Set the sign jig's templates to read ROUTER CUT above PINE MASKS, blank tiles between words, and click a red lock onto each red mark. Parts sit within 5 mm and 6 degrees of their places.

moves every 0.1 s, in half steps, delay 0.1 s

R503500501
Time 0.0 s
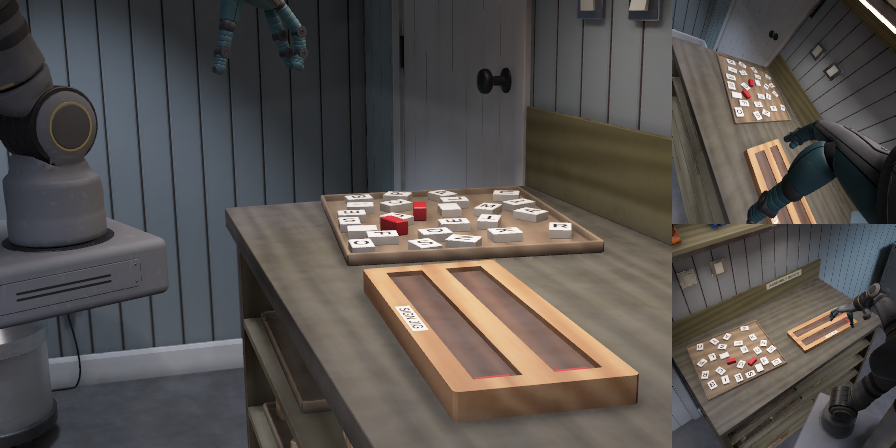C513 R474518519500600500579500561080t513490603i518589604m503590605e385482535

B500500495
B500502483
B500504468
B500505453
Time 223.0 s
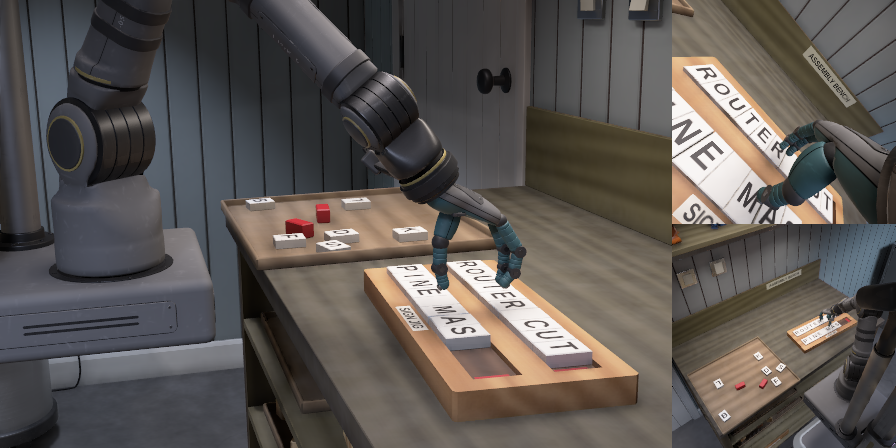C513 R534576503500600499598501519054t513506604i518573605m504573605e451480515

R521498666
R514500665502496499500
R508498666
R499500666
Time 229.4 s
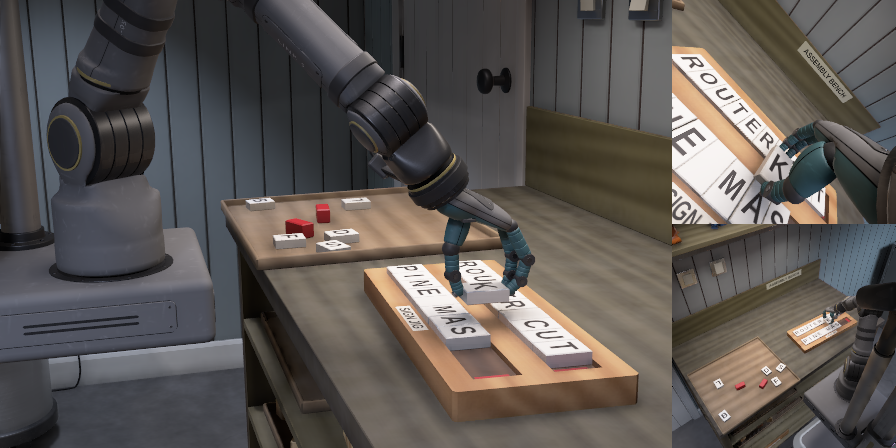C513 R533577483500600501598500518042t512512604i518567605m503567605e453484506

R477516396497502499500
R484512432
R493506466
hold
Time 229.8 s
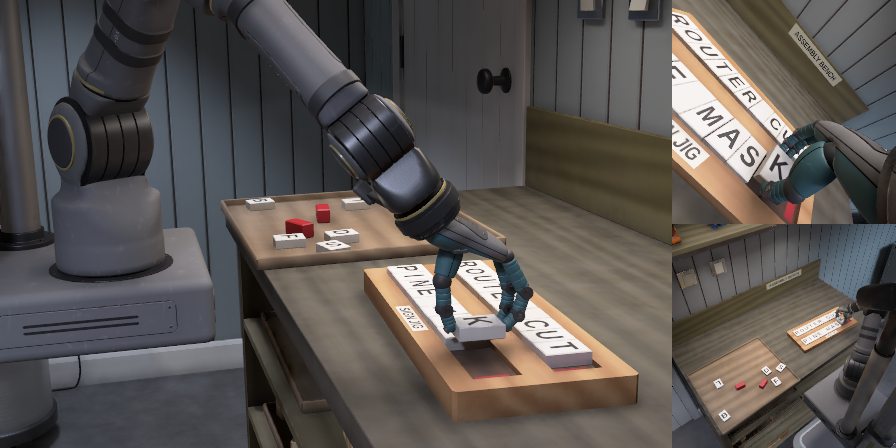C513 R529579469500600500598500518042t512512604i518567605m503567605e453487500

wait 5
R501500502
hold
hold
R500506504
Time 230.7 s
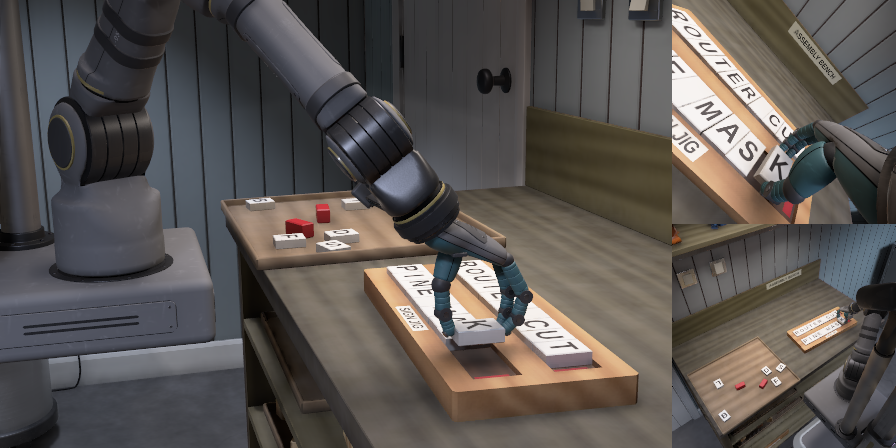C513 R529579468500600500598500517042t512512604i518567605m503567605e453487499

R498514505
R499518507
R499516507
R500512504
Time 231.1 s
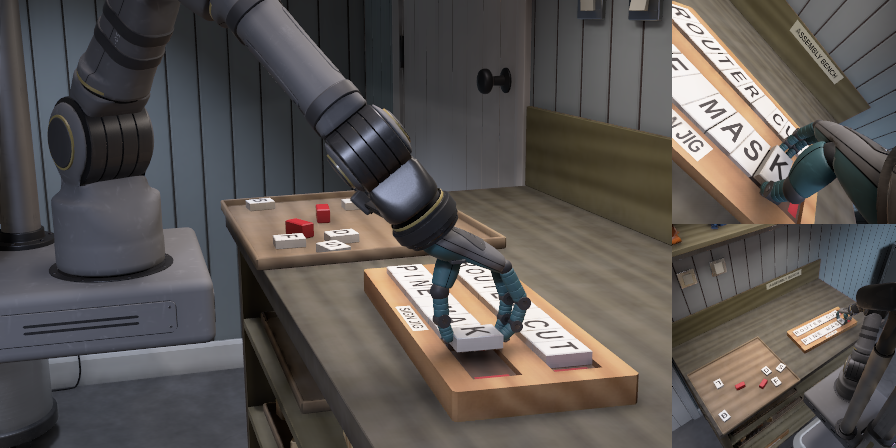C513 R529582469500600500598500517042t512512604i518567605m503567605e453488499

R499510503t501511499i500493499m500496499
R500508500t500504500i500498500m500499500
Rt500499500i500501500m500501500
Rt500499500
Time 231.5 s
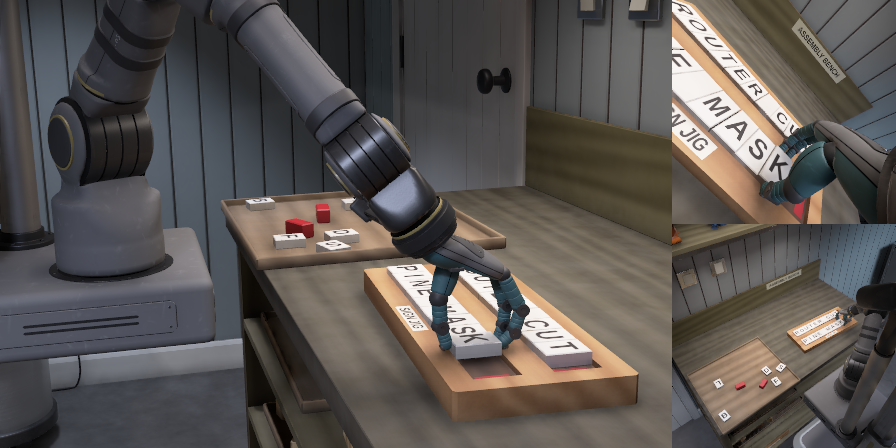C513 R529584470500600500598500518044t512511605i518567605m503568605e454488498

Rt500498500i500502500m500502500
Rt500498500i500503500m500503500
Rt500495500i500505500m500505500
Rt500496500m500503500
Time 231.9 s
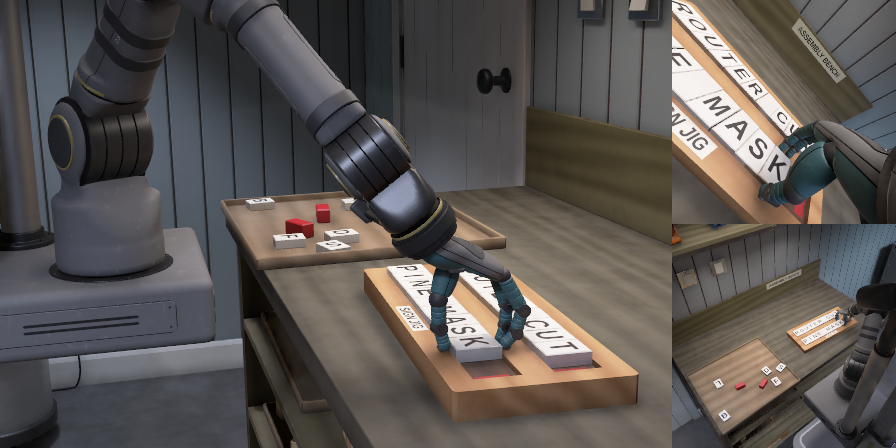C513 R529584470500600500598500517050t512508605i518571606m503571605e454488498

Ri500502500m500502500
R501498502
R501490502
R500482504
R500474509501496502500
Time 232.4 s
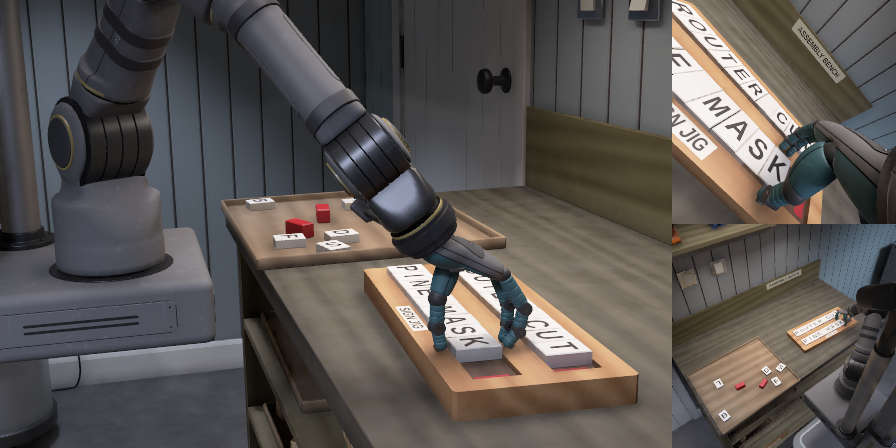C513 R529583470500600500598500517054t512505605i518573605m503573605e453488499

R499470527501488502500
R498468558500474500500
R495472595500460500500
R492480627500446500500
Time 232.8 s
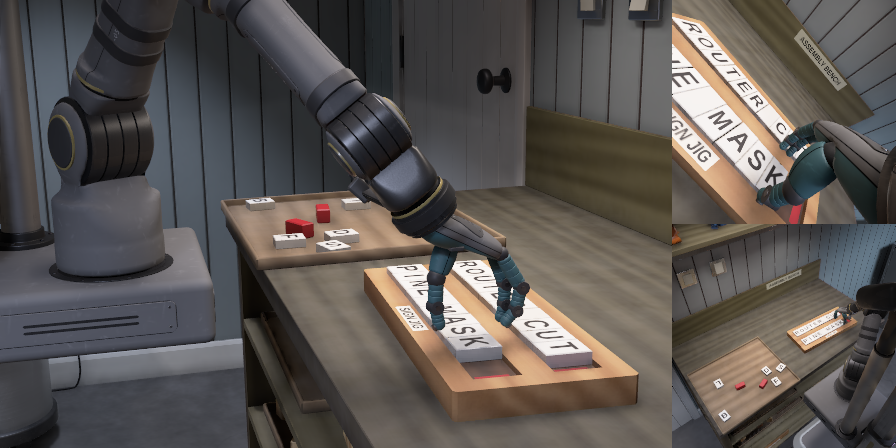C513 R529578476500600500596500527055t512505605i518573605m503573605e451484503

R490488646500436500500
R486494656502432499500
R480498659503430501500
R475500657501430502500
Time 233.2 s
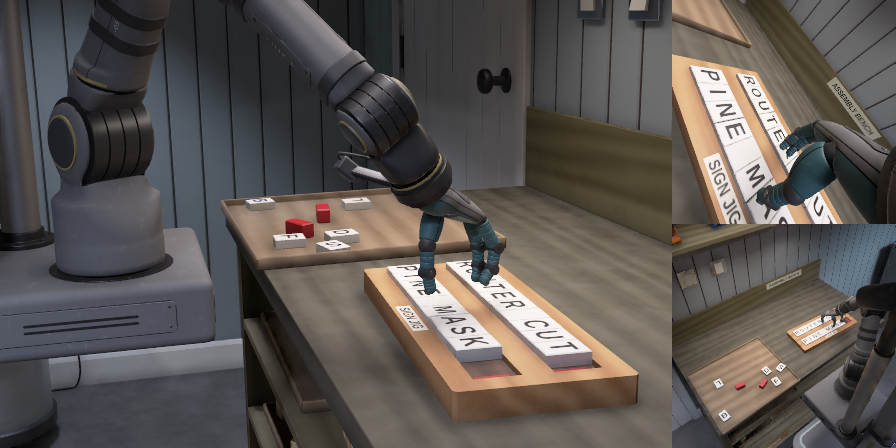C513 R527575502501600500579500561055t512505605i518573605m503573605e450482509

R470500655501430502500
R462500654500430500500
R455500652502430499500
R449500649502430499500
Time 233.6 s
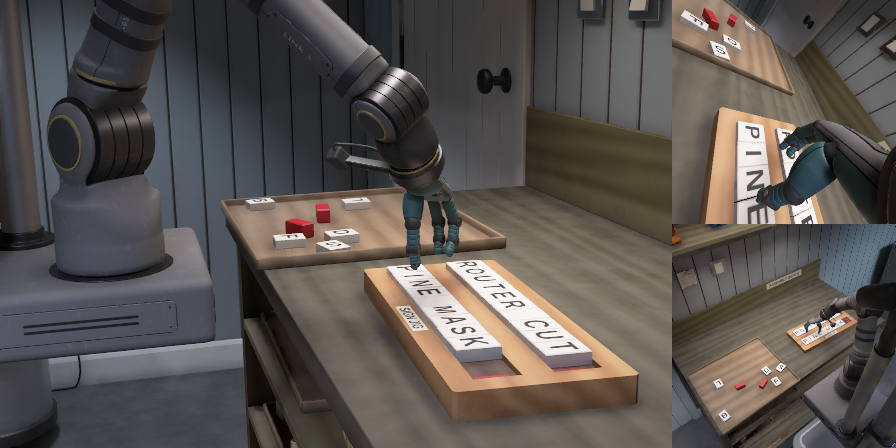C513 R521576529500600499546500589055t512505605i518573605m503573605e451480514

R444500647501430502500
R439500645501432502500
R432504644501432502500
R426510642501430502500
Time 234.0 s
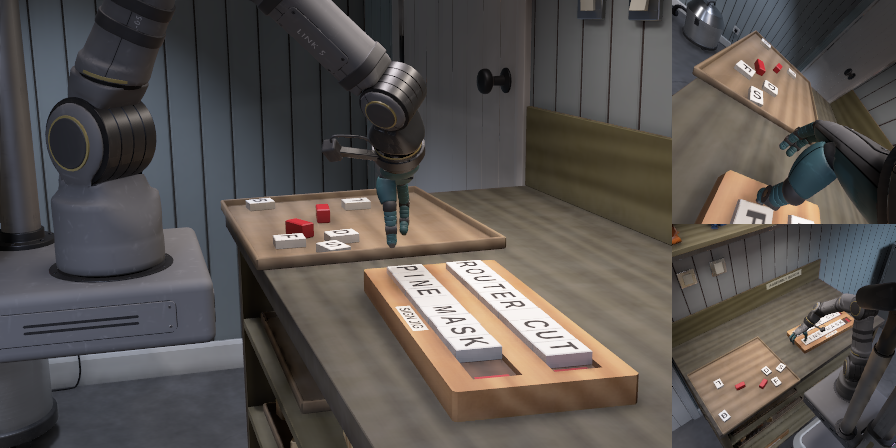C513 R511576556500600500505500600055t512505605i518573605m503573605e453480519

R424518636500432500500
R428522625502436499500
R436524606502446499500
R455520575501462502500
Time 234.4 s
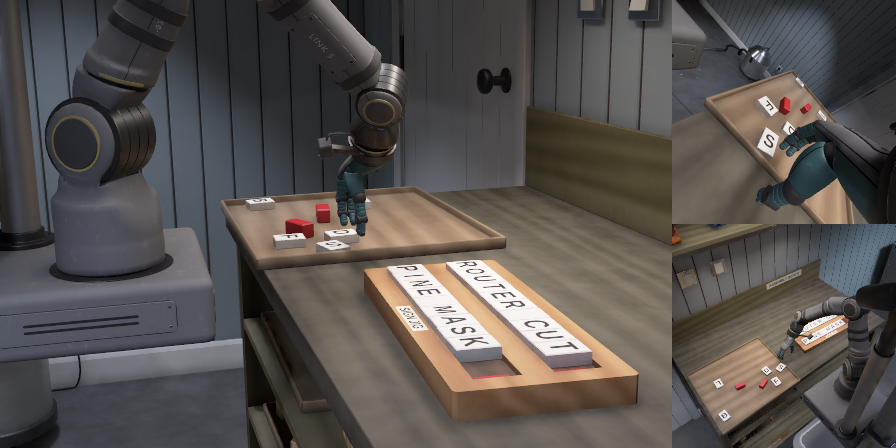C513 R498579580500600500465501594055t512505605i518573605m503573605e459483525

R472514546501476502500
R488506521
hold
hold
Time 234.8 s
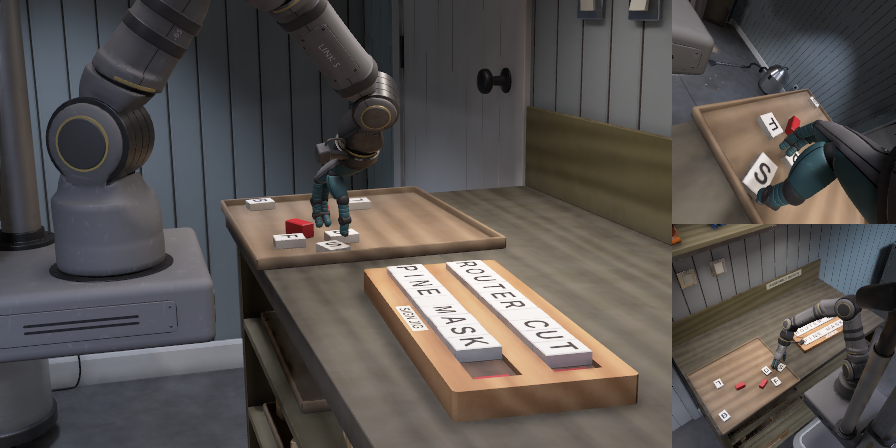C513 R493581588500600500452500588055t512505605i518573605m503573605e462485527

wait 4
R501500497
hold
hold
R501498497
hold
hold
R500508500
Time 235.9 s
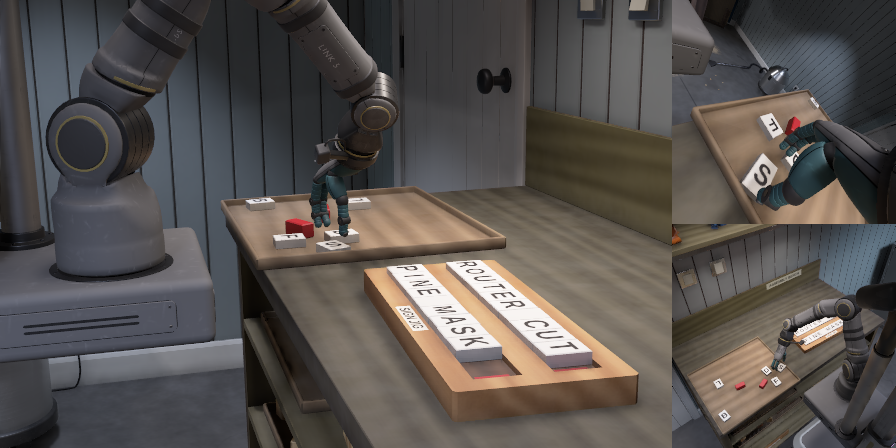C513 R493581588500600500452500588055t512505605i518573605m503573605e462485527

R500518500
R500524500
R501524497
R499518498
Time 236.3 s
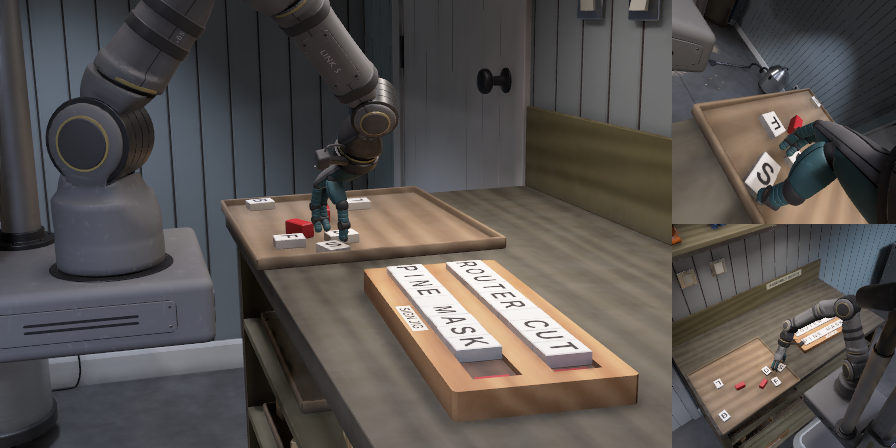C513 R493584588500600500452500588055t512505605i518573605m503573605e464486527

R502512499
R500506500
hold
R497502503
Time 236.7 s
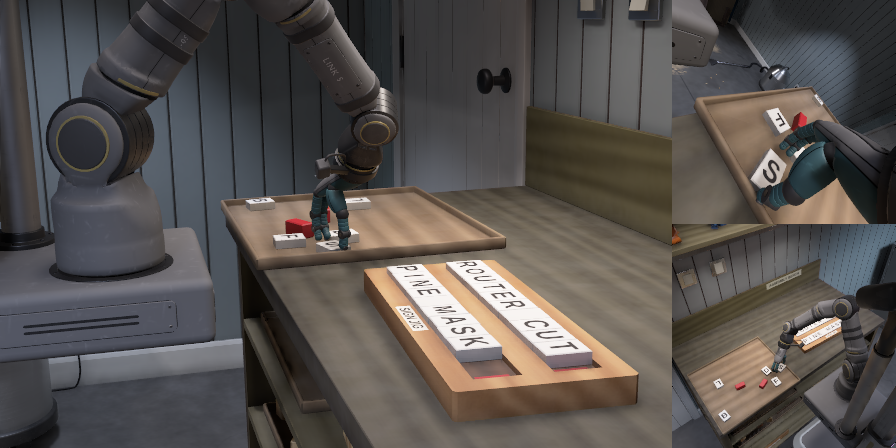C513 R493586588500600500452500588055t512505605i518573605m503573605e465487527

R493502510
R492502517t501501500
R490500518
R493500514t501504500
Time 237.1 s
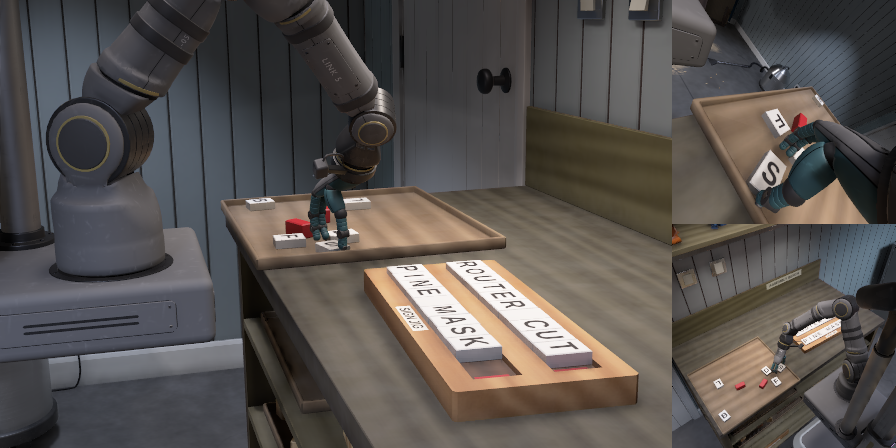C513 R492587589500600500452500588056t512504604i518573605m503573605e466487528

R498500505t500502500
R503500497
R505502491
R505506491
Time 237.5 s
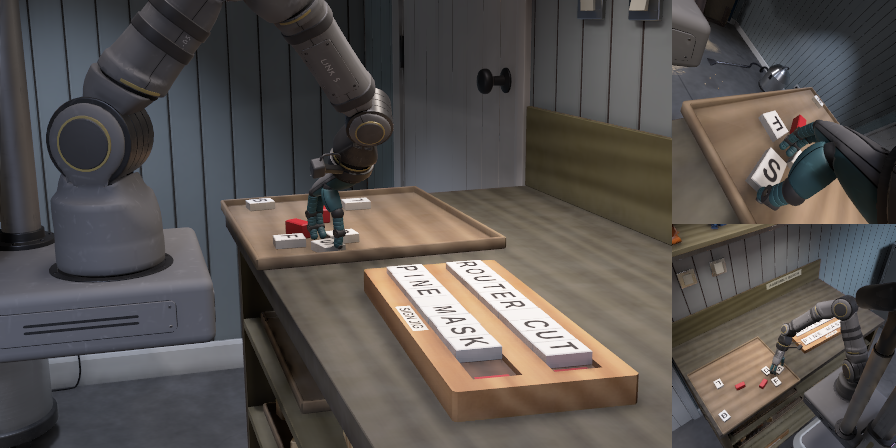C513 R491587590500600500452500588054t513506604i518573605m503573605e466487528

R502508495t500503500i500498500m500497500
R501508497t500505500i500496500m500495500
Rt500505500i500496500m500495500
R500502500t500505500i500495500m500495500
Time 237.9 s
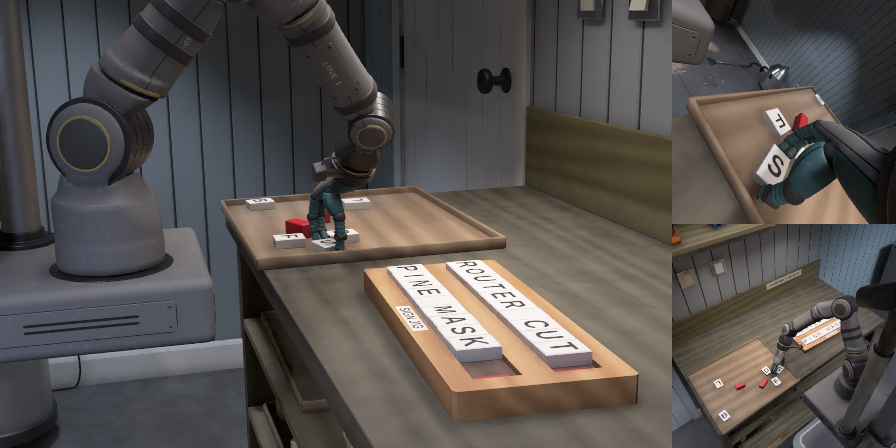C513 R491588590500600500452500588048t513509604i518570605m503569605e467488527

Rt500504500i500495500m500495500
Rt500499500i500495500m501500500
R502500499t500503500i500499500m500499500
Rt500509499i500497499m500498499
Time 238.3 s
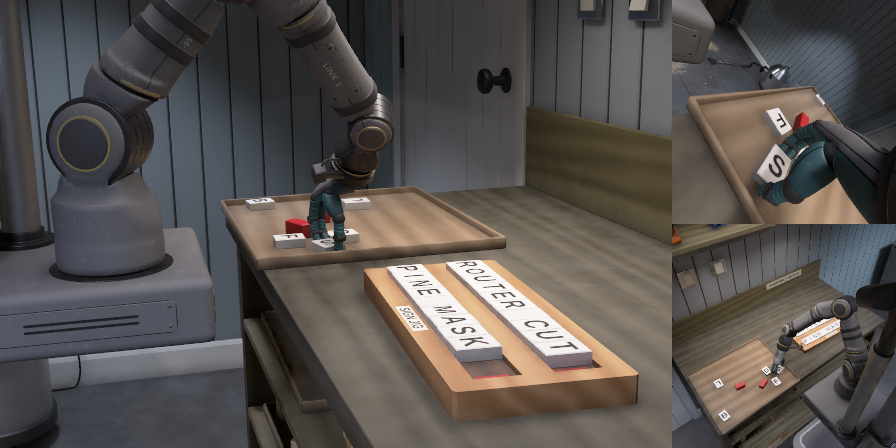C513 R491588590500600500452500588045t513509605i518566606m504567605e467488527

Rt501515498i500493499m500496499
R499488498t501515498
R499474498i499491499m500494499
R501460497
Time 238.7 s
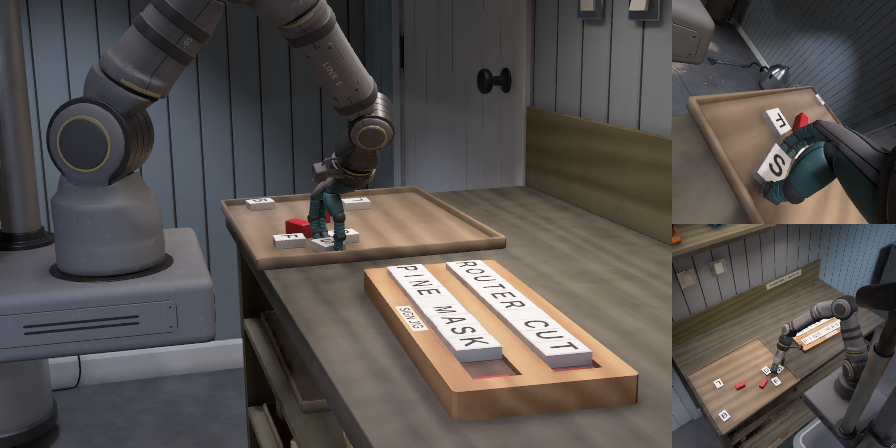C513 R491587590500600500452500588042t513512604i518567605m503567605e466487527

R504452494500502500500
R515450475500510500500i500491499
R527454453500522500500
R546464417500536500500
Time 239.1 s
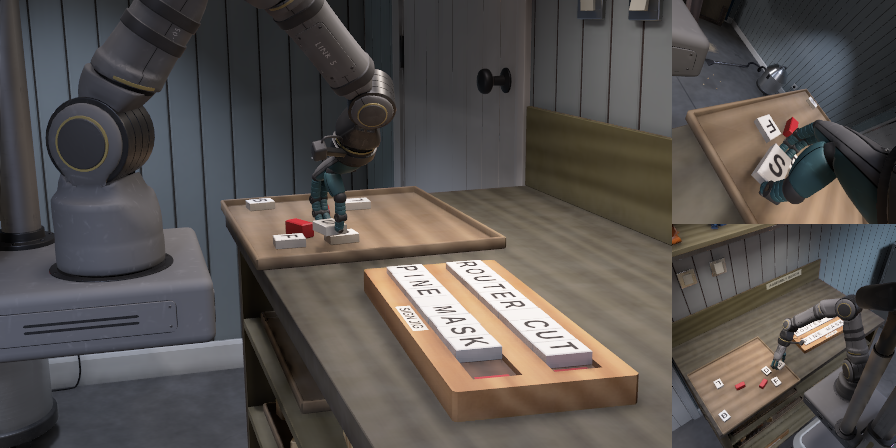C513 R494578586500600500457500590042t513512604i518566605m503567605e459483526

R562476390500550500500
R573488367500560500500
R576496358500564500500
R573500352500564500500
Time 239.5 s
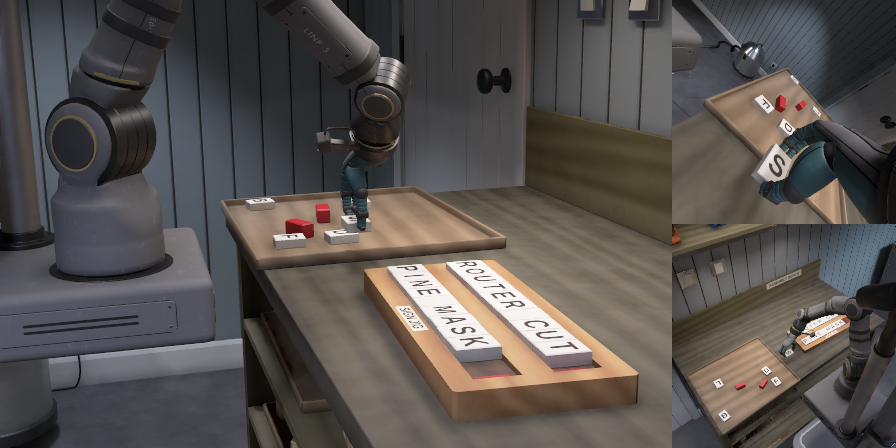C513 R505575565500600500489500599042t513512604i518566605m503567605e453480520

R570500351500564500500
R565500349500566500500
R560500347498566501500
R555500345498566501500
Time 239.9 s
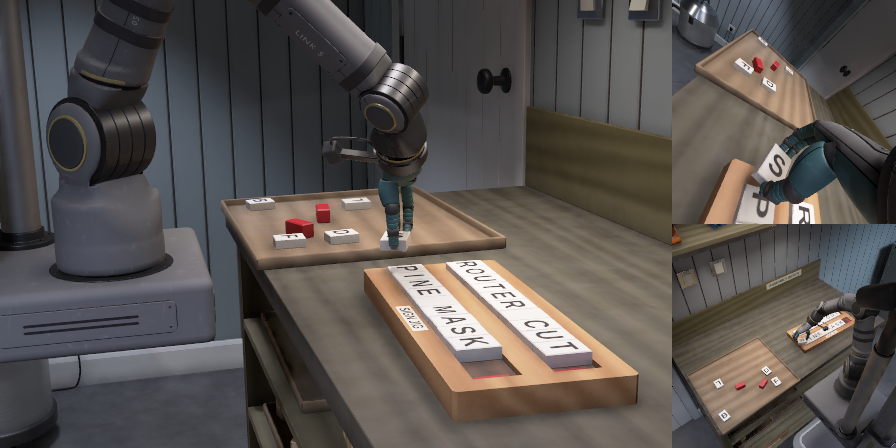C513 R517575538500600501529499596042t513512604i518566605m503567605e451480514

R550500345498566501500
R543500344499566498500
R538500342499566498500
R532500338499566498500
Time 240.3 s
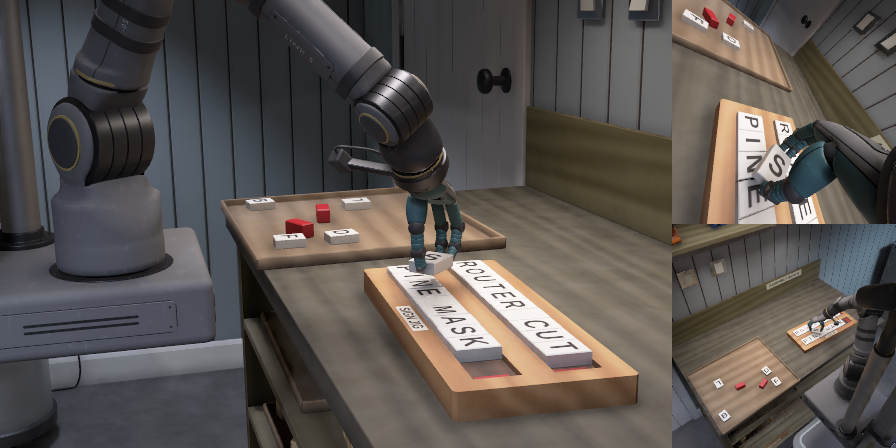C513 R525575510500600501564499576042t513512604i518566605m503567605e451482508

R527502338498564501500t500514498
R522506336498564501500
R517510340498564501500
R514514348500562500500
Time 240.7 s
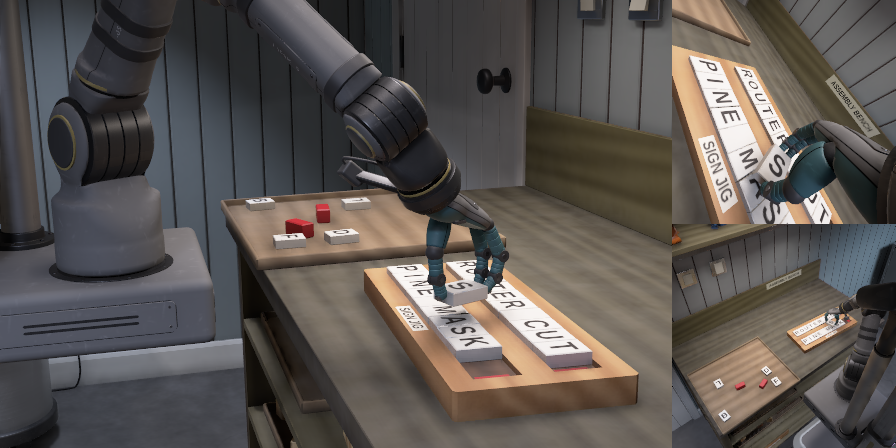C513 R529576481500600500589500546042t513512604i518566605m503567605e453486502

R511516365499554498500
R508514397497540499500
R505510434498526501500
R505506467498514501500
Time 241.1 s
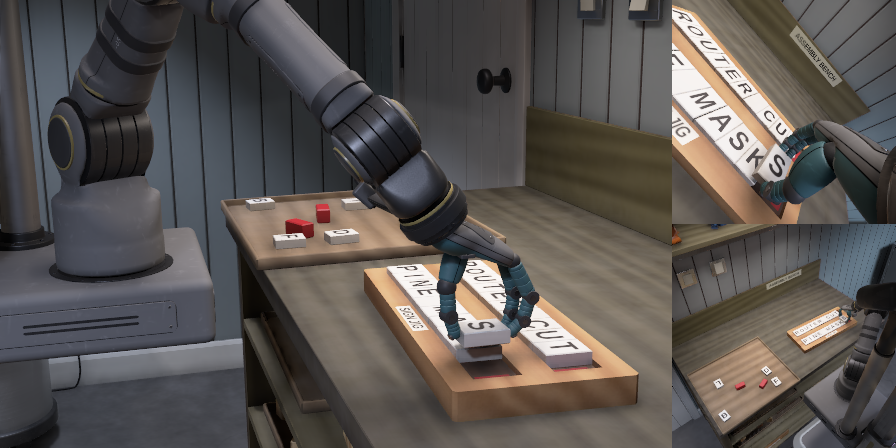C513 R530579462500600500598500520042t513512604i518566605m503567605e455490496

hold
hold
hold
hold
hold
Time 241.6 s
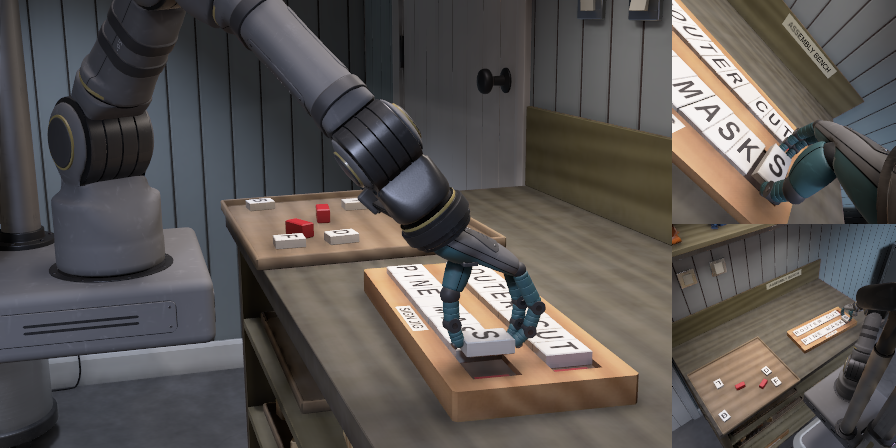C513 R531579460500600500599500517042t513512604i518566605m503567605e455491496

hold
R499500503
R500500504
hold
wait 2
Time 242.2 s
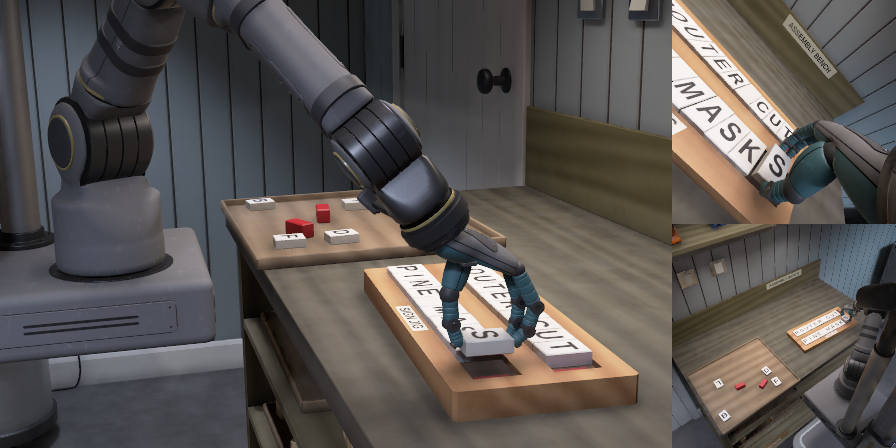C513 R531579460500600500598500517042t513512604i518566605m503567605e455490496

R502506499
R502514499
R500518500
R499516503
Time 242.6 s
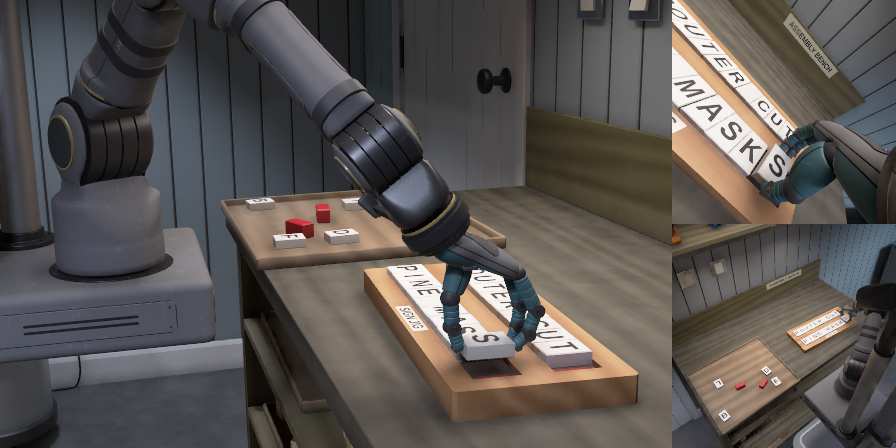C513 R531581460500600500598500517042t513512604i518566605m503567605e456491495

R499512503
R501510502t500511499i500493500m501496500
Rt500504500i500498500m500499500
R500504500t500499500i500501500m500501500
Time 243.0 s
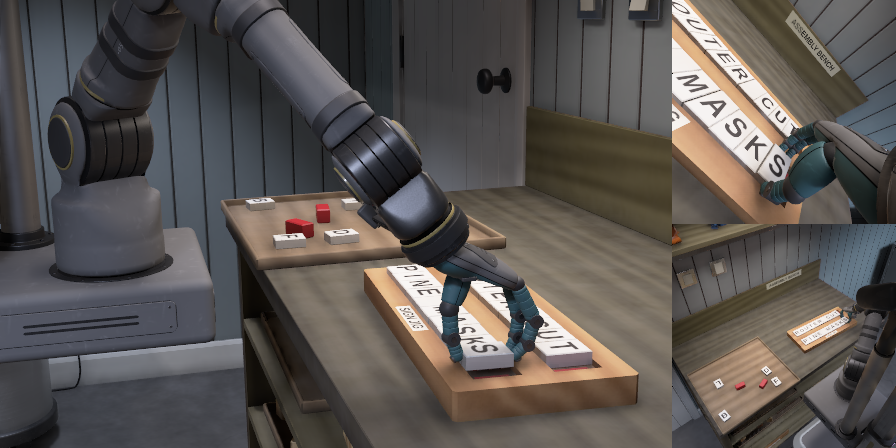C513 R531583461500600500598500517043t513511604i518567606m504567605e456492494

Rt500499500i500501500
Rt500498500i500502500m500502500
Rt500498500i500502500m500502500
Rt500495500i500505500m500505500
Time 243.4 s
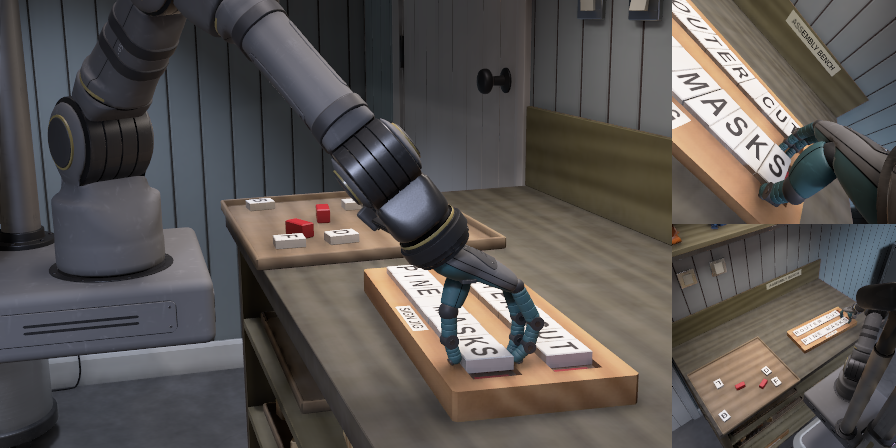C513 R530584461500600500598500517047t512509605i518569606m503569605e456492494

Rt500496500m500504500
hold
Rt500499500
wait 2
R500492500
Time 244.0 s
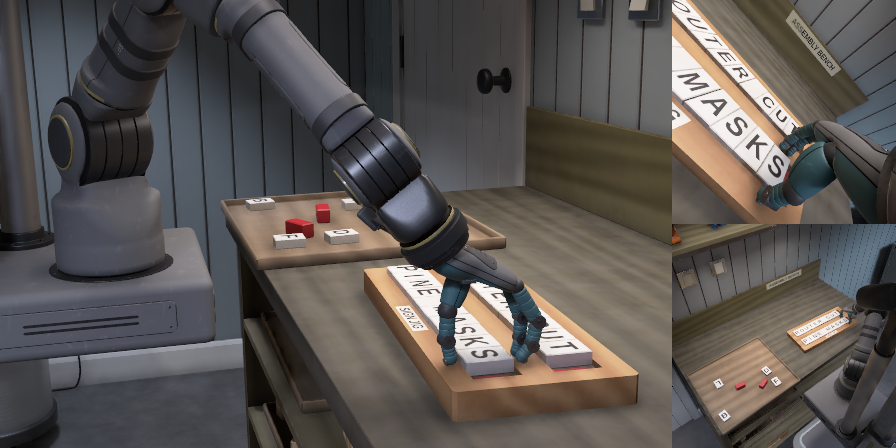C513 R530584461500600500598500517055t512505605i518573606m503573605e456492494

R501484502
R502476508500498500500
R501472522500496500500
R502470552500488500500
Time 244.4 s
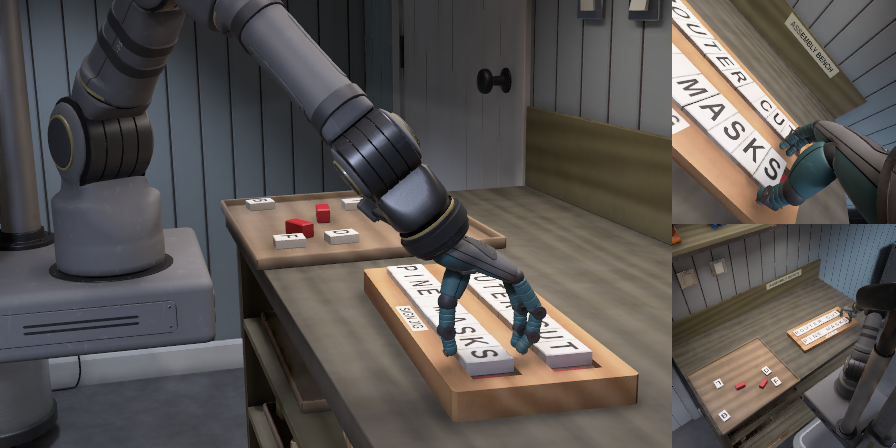C513 R530580462500600500598500518055t512505605i518573606m503573605e455490496

R504470586500480500500
R506476625500472500500
R507486651500468500500
R506494667500464500500
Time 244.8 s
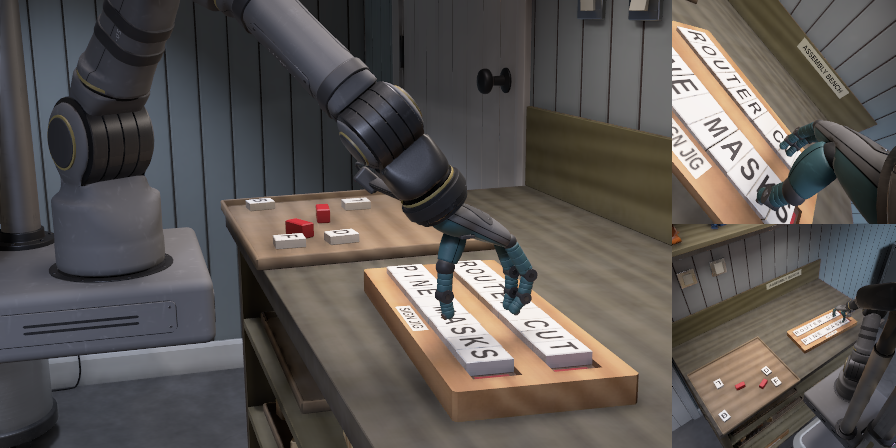C513 R531576481500600500595500532055t512505605i518573606m503573605e452485503

R504498667500464500500
R500498669503462501500
R498498668503462501500
R491500667503462501500
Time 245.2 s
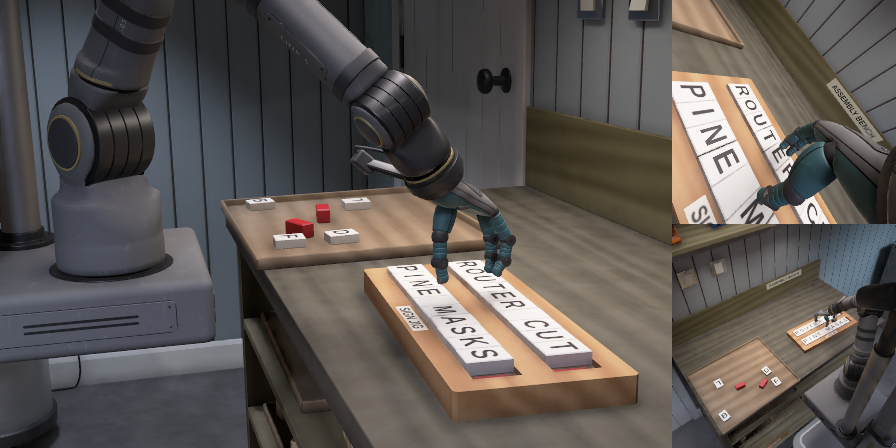C513 R532576511500600500585500553055t512505605i518573606m503573605e451481511

R488500666500464500500
R483500664500464500500
R478500664500462500500
R471500663501462502500
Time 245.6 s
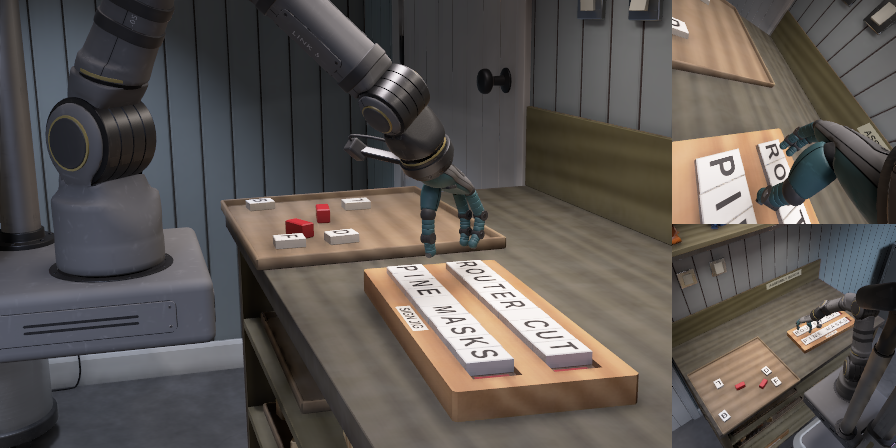C513 R529576540500600499571500571055t512505605i518573606m503573605e452480518

R468500660501462502500
R461498659502462499500
R455498657502462499500
R448500656502464499500
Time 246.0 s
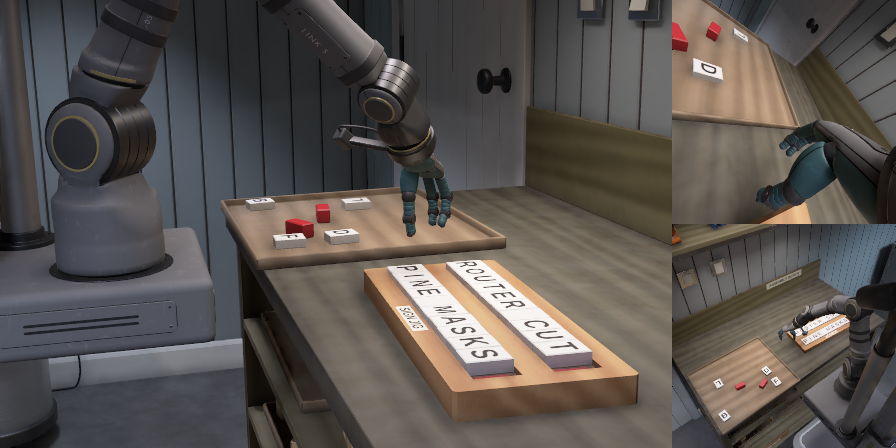C513 R522576569500600500552500585055t512505605i518573606m503573605e454480524

R445500655500464500500
R441498655500462500500
R436498653500462500500
R430500651503462501500
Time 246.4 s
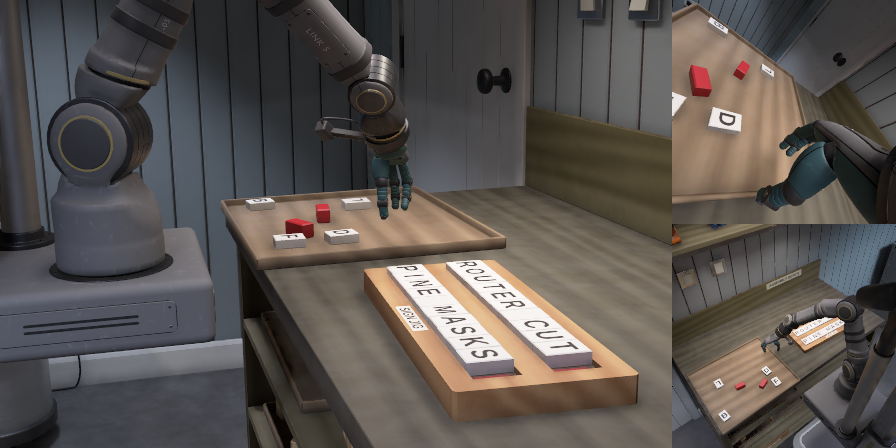C513 R512576597500600499532501595055t512505605i518573606m503573605e457482532

R426502650503464501500
R423506650502464499500
R422512648500464500500
R425516638500466500500
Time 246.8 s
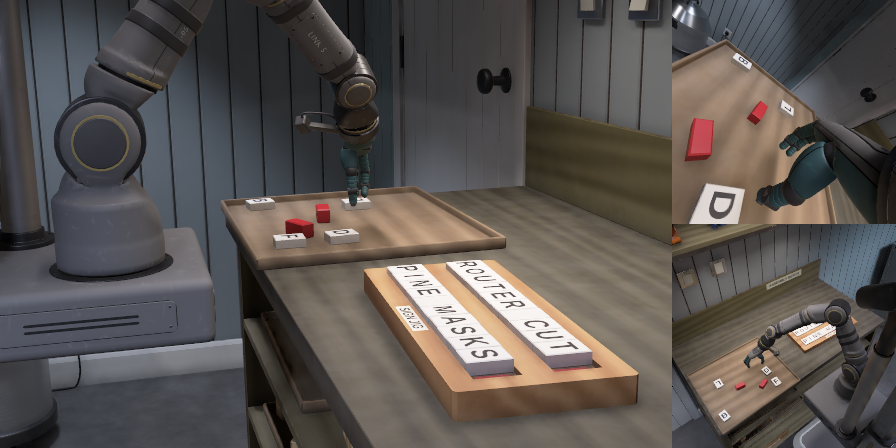C513 R499577623500600500510500600055t512505605i518573606m503573605e461486544

R432520621500468500500
R448516592502476499500
R466512560503484501500
R482506528
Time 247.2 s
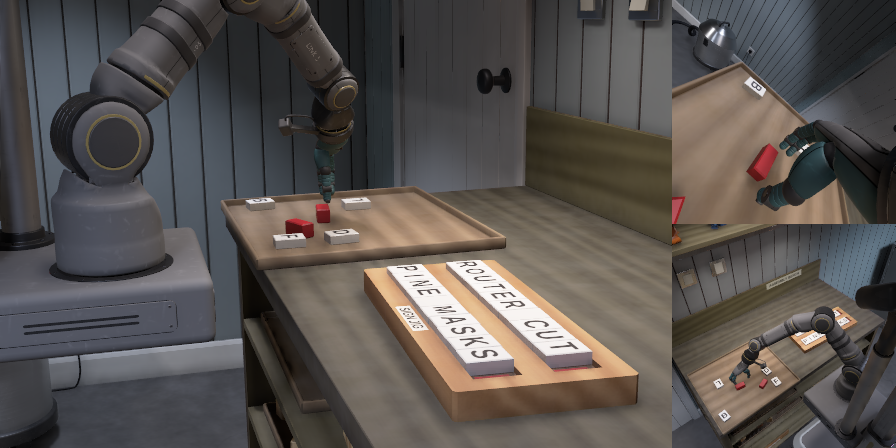C513 R489580642500600499494501600055t512505605i518573606m503573605e463493555

R493502510
hold
hold
hold
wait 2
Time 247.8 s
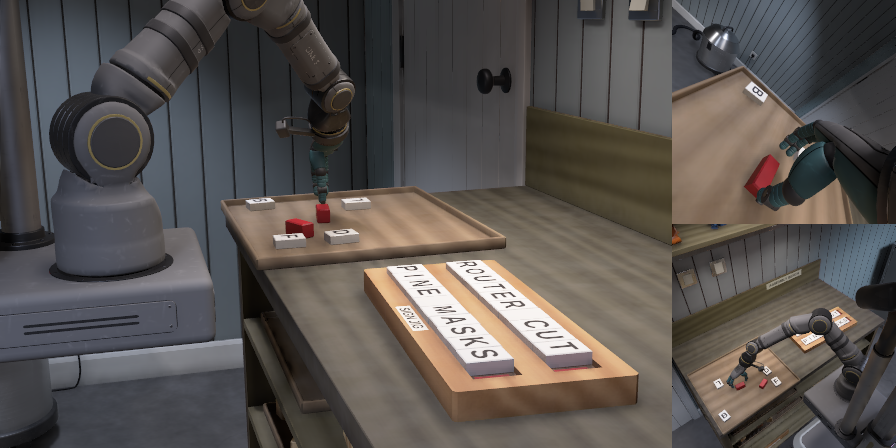C513 R488580643500600500492500600055t512505605i518573606m503573605e463494556

R503498497
R502496495
hold
hold
hold
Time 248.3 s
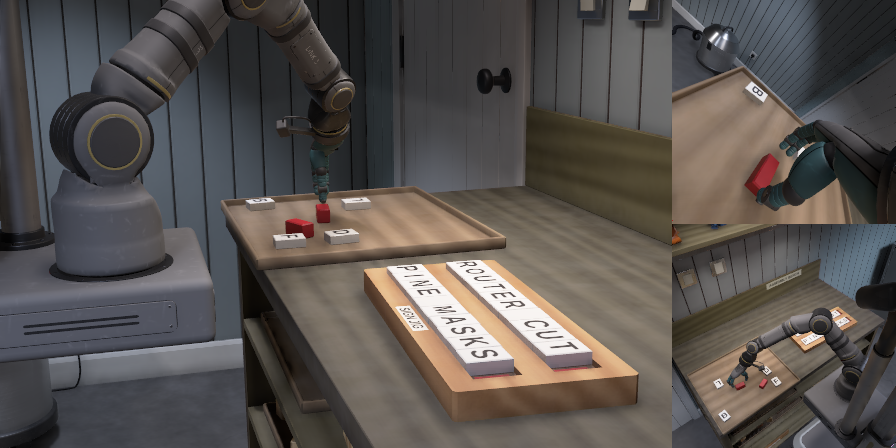C513 R488580643500600500492500600055t512505605i518573606m503573605e463493556

R502510499
R500520500
R500528500
R499528498
R501524497
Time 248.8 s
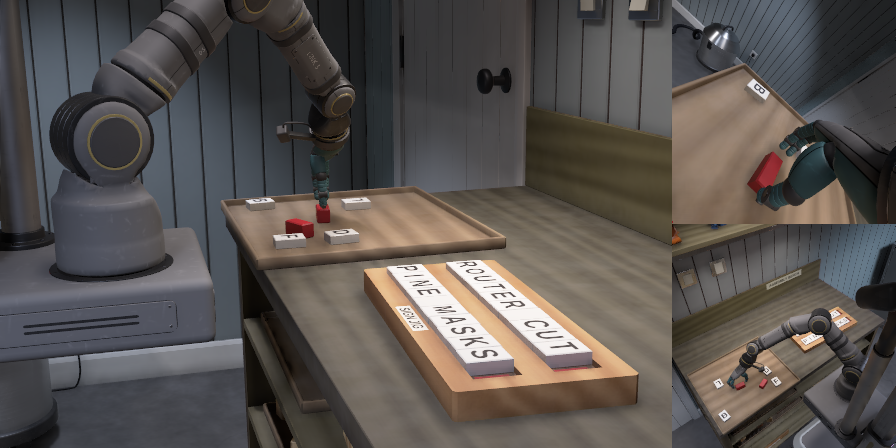C513 R488584643500600500492500600055t512505605i518573606m503573605e465495557

R501516497t500503500i500498500m500497500
Rt500505500i500496500m500495500
R502504499m500495500
Rt500504500i500496500m500495500
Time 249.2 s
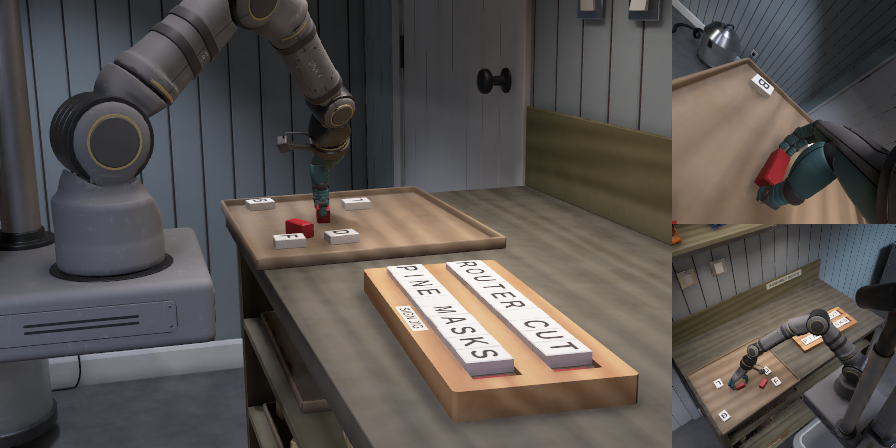C513 R488587643500600500492500600049t513508605i518571606m503570605e466496557

Rt500504500i500496500m500495500
Rt500499500i500495500m500498500
Rt500499500i500495500m500500499
Rt500503500i500499500m500499500
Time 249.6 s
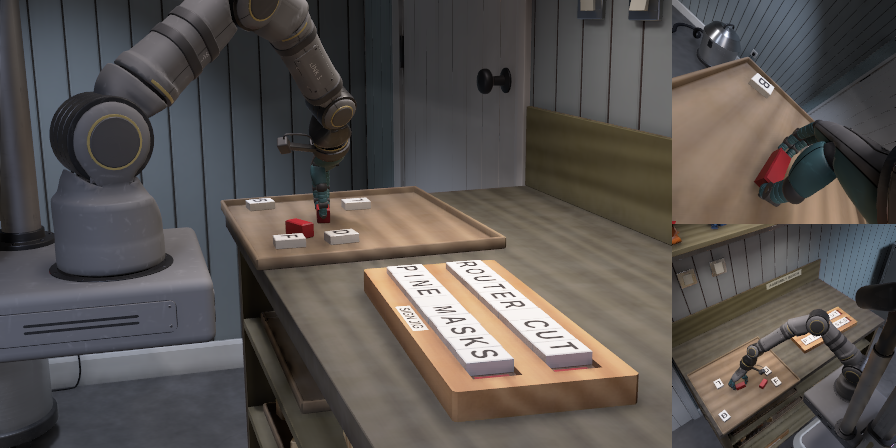C513 R488587643500600500492500600045t513509605i518566606m503567606e466497557

R499496498t501510499i500497499m500497499
R501488497t501516498i500494499m500495499
R501476497i499492499
R503462497t501515498i499491499m500494499
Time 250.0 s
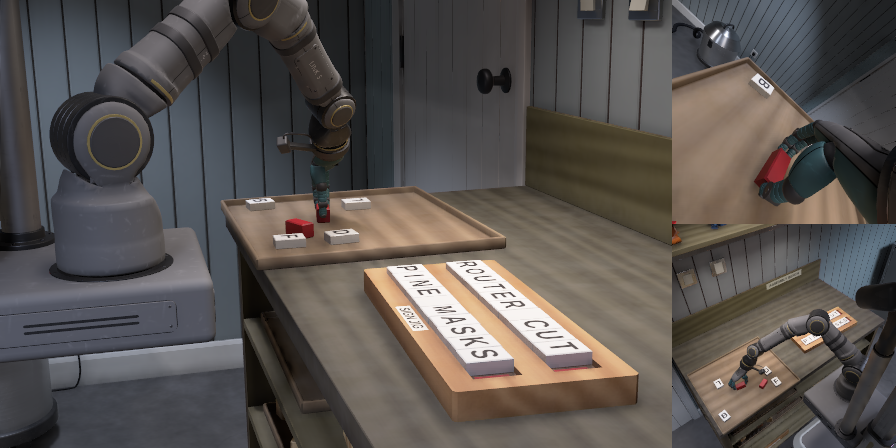C513 R488586643500600500492500600042t513511604i518566605m503566605e465496557

R505452491
R513448474500506500500
R523450450500512500500t500514498i500491499
R542462415500520500500
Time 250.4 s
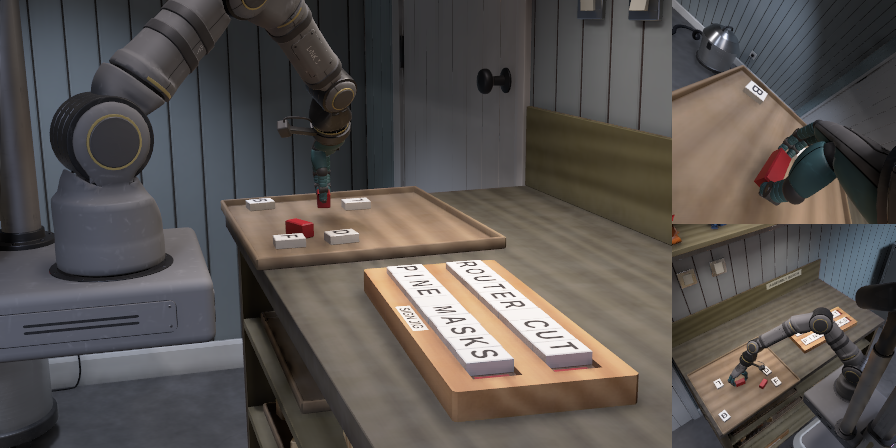C513 R489578640500600500494500600042t513511604i517566605m503566605e462491553

R555476385500526500500e474456433
R565488363500532500500
R569494352500534500500
R571498347498536501500
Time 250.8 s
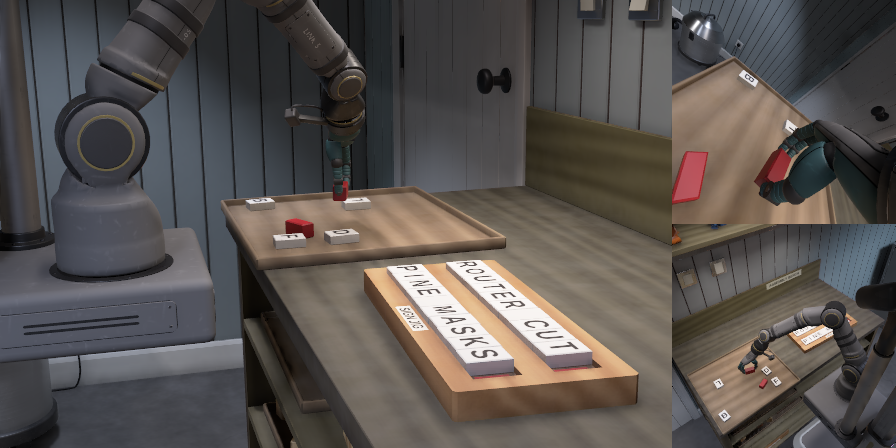C513 R499574620500600501511499599042t513511604i518566605m503566605e458484540

R569500348498536501500
R569500348498536501500
R564500347500536500500
R563500346500536500500
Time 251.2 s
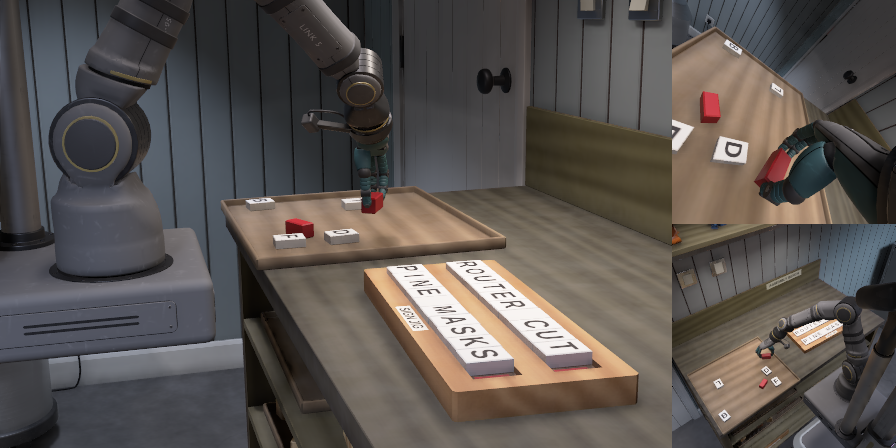C513 R511574593500600500532500595042t513511604i518566605m503566605e454480530

R562500346500536500500
R561500345498536501500
R559500345498536501500
R556498344498536501500
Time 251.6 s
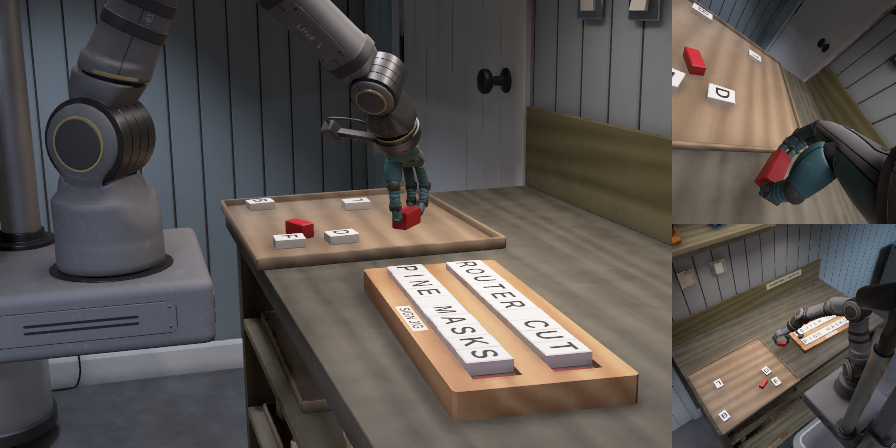C513 R522574566500600500552500585042t513511604i518566605m503566605e451479523

R554500343500534500500
R551500342500534500500
R550500341500536500500
R548500341497536499500
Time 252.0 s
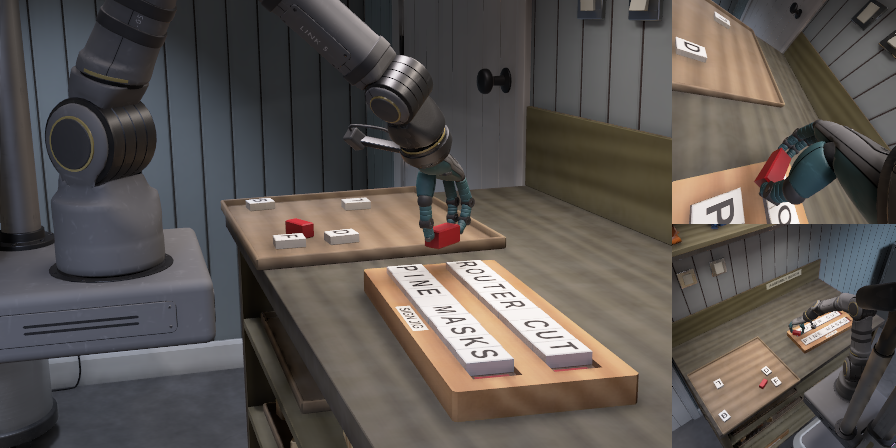C513 R531574538500600501569500572042t513511604i518566605m503566605e453481517

R546498340497536499500
R544500341498536501500
R541500340500536500500
R541500340500536500500
